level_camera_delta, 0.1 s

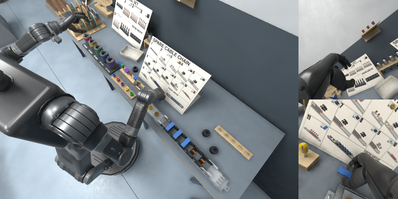R 16 790 429, -8 99 9, 76 0 65, 20, tips 15 22 124, 15 71 126, 7 44 74, -10 41 66, -22 39 59. L -379 480 733, 50 71 51, -49 71 -51, 41, tips 15 -19 124, 24 -75 125, 6 -74 125, -10 -40 66, -22 -39 59. Base. Camera 817, -3 88 46, 100 3 0

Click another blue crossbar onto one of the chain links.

R500509500500500500499t500499500i500500500m500500500r500500500l500500500 L500500500500500500501t500500500m500499500r500500499l500500500 B500500500
